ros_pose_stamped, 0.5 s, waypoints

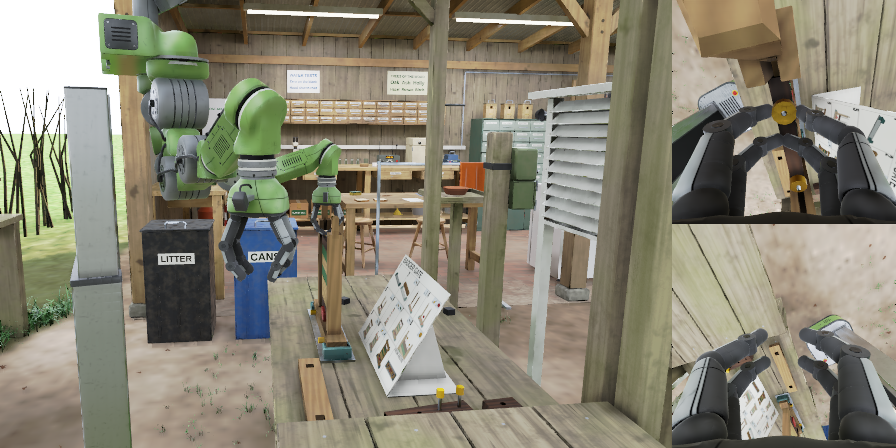R 139 -676 1137, 1 0 -100, -85 53 -1, 34, tips 19 -25 147, 18 25 147, -18 24 146, -18 -25 147. L 566 97 1030, 0 0 -100, 89 -46 0, 22, tips 18 19 146, 18 -19 146, -18 -7 142, -18 5 142. Base. Camera -75 -1495 1364, 38 91 -18, 92 -39 1
right_pose: {position: {x: 0.1394, y: -0.6764, z: 1.1375}, orientation: {x: -0.484, y: 0.875, z: 0.000, w: 0.006}}
right_gripper: {position: 0.0343}
right_thumb: {thumb_x: 0.0188, thumb_y: -0.0252, thumb_z: 0.1466}
right_index: {index_x: 0.0184, index_y: 0.0250, index_z: 0.1467}
right_middle: {middle_x: -0.0184, middle_y: 0.0244, middle_z: 0.1463}
right_ring: {ring_x: -0.0184, ring_y: -0.0248, ring_z: 0.1467}
left_pose: {position: {x: 0.5661, y: 0.0966, z: 1.0297}, orientation: {x: 0.853, y: 0.522, z: 0.001, w: 0.000}}
left_gripper: {position: 0.0218}
left_thumb: {thumb_x: 0.0184, thumb_y: 0.0185, thumb_z: 0.1463}
left_index: {index_x: 0.0184, index_y: -0.0193, index_z: 0.1460}
left_middle: {middle_x: -0.0184, middle_y: -0.0070, middle_z: 0.1424}
left_ring: {ring_x: -0.0184, ring_y: 0.0054, ring_z: 0.1424}
base: {forward: 0.0000, left: 0.0000, turn_left: 0.000}

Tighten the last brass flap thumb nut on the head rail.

right_pose: {position: {x: 0.1396, y: -0.6766, z: 1.1372}, orientation: {x: -0.483, y: 0.875, z: 0.000, w: 0.002}}
right_index: {index_x: 0.0184, index_y: 0.0255, index_z: 0.1465}
right_middle: {middle_x: -0.0184, middle_y: 0.0247, middle_z: 0.1464}
right_ring: {ring_x: -0.0184, ring_y: -0.0243, ring_z: 0.1468}
left_pose: {position: {x: 0.5590, y: 0.1027, z: 1.0296}, orientation: {x: 0.958, y: 0.286, z: 0.001, w: -0.001}}
left_gripper: {position: 0.0085}
left_thumb: {thumb_x: 0.0184, thumb_y: 0.0158, thumb_z: 0.1458}
left_index: {index_x: 0.0184, index_y: -0.0158, index_z: 0.1453}
left_middle: {middle_x: -0.0184, middle_y: -0.0142, middle_z: 0.1451}
left_ring: {ring_x: -0.0184, ring_y: 0.0134, ring_z: 0.1452}
